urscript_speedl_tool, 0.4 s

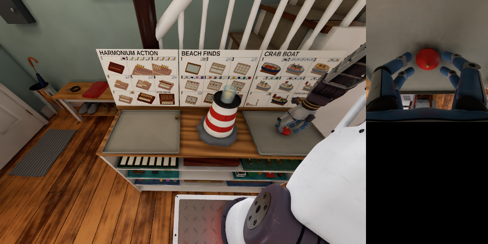R 545 511 403, -1 100 -1, 100 1 -2, 59, tips 18 -38 147, 18 38 146, -18 37 146, -18 -37 146. Base. Camera 552, 0 76 66, 100 0 0

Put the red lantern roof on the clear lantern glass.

speedl(in_tool([0.000, 0.000, 0.044, 0.00, 0.00, 0.00]), a=5)
rq_move(159)
set_thumb([0.000, 0.017, 0.000])
set_index([0.000, -0.017, 0.000])
set_middle([0.000, -0.017, 0.000])
set_ring([0.000, 0.016, 0.000])
set_base([0.000, 0.000, 0.000])
